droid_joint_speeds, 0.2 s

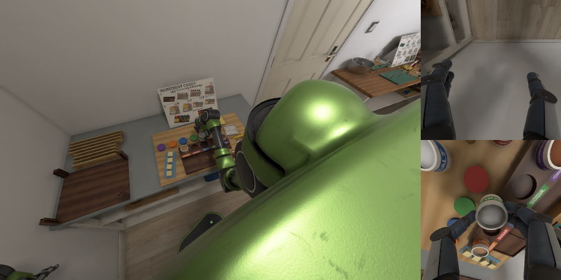R joints 29 10 98 26 -76 141, 534 -420 98, 1 0 -100, -98 -19 -1, 44, tips 0 -31 145, 12 30 147, -12 30 147. L joints 35 10 96 -39 -111 -75, 407 530 84, 11 8 -99, -86 50 -6, 126, tips 0 75 145, 12 -74 147, -12 -74 147. Torso joints 676. Base. Head -45 55. Camera 84 -50 871, 40 -40 -82, -70 -71 0

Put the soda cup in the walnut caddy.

[0.40, -0.19, 0.24, 0.19, -0.24, -0.38, 0.77, 0.000, 0.000, 0.000, 0.000, 0.000, 0.000, 0.000, 0.000, 0.000, 0.00, 0.00, 0.00, 0.00, 0.00, 0.00, 0.00, 0.000, 0.000, 0.000, 0.000, 0.000, 0.000, 0.000, 0.000, 0.000, 0.000, 0.000, 0.000, 0.00, 0.00, 0.00]
